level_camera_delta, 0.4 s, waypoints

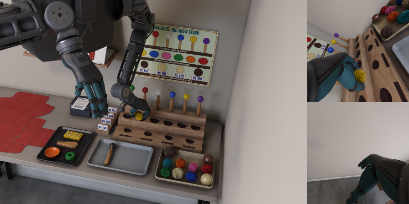R -132 503 791, 0 100 0, 68 0 -73, 96, tips 15 -12 123, 21 106 124, 4 106 125, -13 107 122. L -5 1047 1531, -6 93 37, -99 0 -16, 39, tips 16 -20 125, 22 -74 125, 4 -74 126, -10 -40 66. Base. Camera 1170, 4 53 85, 100 -7 0

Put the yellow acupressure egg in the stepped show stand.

R500500500 L441510560501483500486t500492499i500504499m500504499r500500500 B500500500
